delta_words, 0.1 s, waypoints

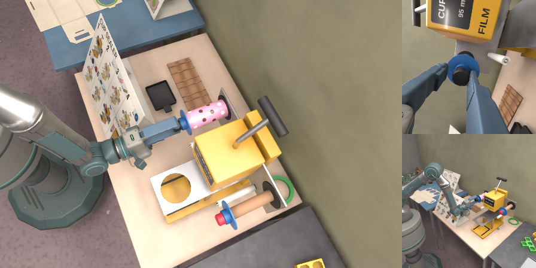R -26 745 314, 91 0 41, -5 99 9, 44. Base. Camera 1763, 6 93 37, 100 -7 0

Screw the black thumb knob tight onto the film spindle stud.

R right 4 near 8 tipnear 27 tipright 12 B499501500
